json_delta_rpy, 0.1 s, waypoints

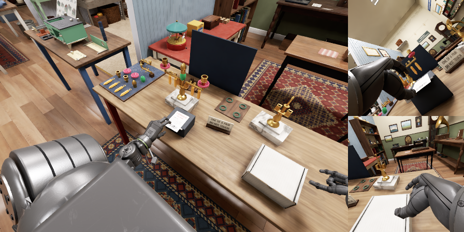R 559 -198 162, 22 73 -64, 96 -29 0, 36, tips 12 6 104, 12 73 106, 6 36 63, -8 33 56, -18 33 50. L 409 349 116, 79 6 -62, -61 -5 -79, 40, tips 12 -13 104, 20 -65 105, 5 -65 105, -8 -34 55, -18 -33 50. Base. Head 40 49. Camera 111 50 686, 50 42 -76, 65 -76 0

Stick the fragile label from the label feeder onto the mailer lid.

{"right": {"position": {"x": -0.2, "y": -0.1, "z": -0.3}, "grip": 0.43, "thumb": {"thumb_x": 0.1, "thumb_y": -0.6, "thumb_z": 0.0}, "index": {"index_x": 0.7, "index_y": -0.4, "index_z": 0.4}, "middle": {"middle_x": 0.0, "middle_y": 0.0, "middle_z": 0.1}, "little": {"little_x": 0.8, "little_y": -0.4, "little_z": -0.1}}, "left": {"position": {"x": 3.8, "y": -0.6, "z": -4.0}, "rotation": {"roll": 0.0, "pitch": 0.0, "yaw": 0.1}, "grip": 0.42, "thumb": {"thumb_x": 0.0, "thumb_y": -5.0, "thumb_z": 0.0}, "index": {"index_x": 0.0, "index_y": 5.0, "index_z": 0.0}, "middle": {"middle_x": 0.0, "middle_y": 5.0, "middle_z": 0.0}, "ring": {"ring_x": -0.1, "ring_y": 0.7, "ring_z": 0.0}, "little": {"little_x": 0.5, "little_y": -0.1, "little_z": -0.9}}, "base": {"forward": -0.4, "left": -0.7, "turn_left": 0.0}, "head": {"pan": -0.5, "tilt": 0.0}}
